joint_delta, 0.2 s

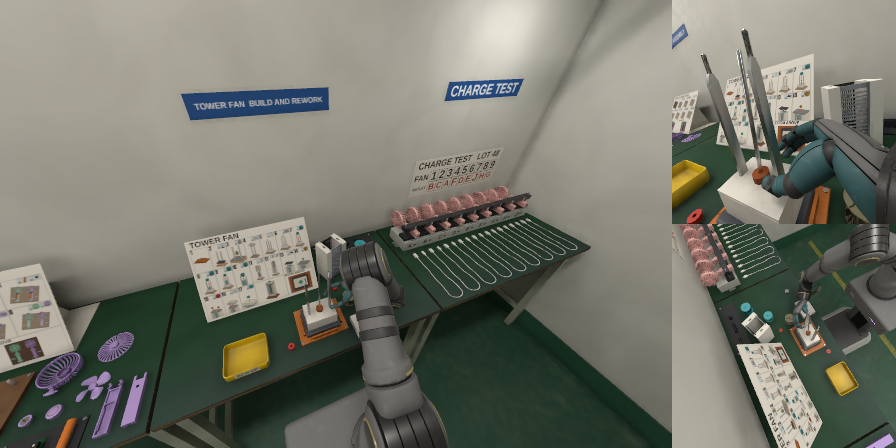R joints 5 56 -30 112 106 91 -94, 455 -18 104, 0 87 -50, 99 8 15, 35, tips 13 16 104, 20 63 105, 6 63 105. Torso joints 569. Base. Camera 21 127 776, 75 -29 -60, -36 -93 0

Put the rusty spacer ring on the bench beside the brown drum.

R491510514503513491487499t500500500i500500500m500500500 B500500500
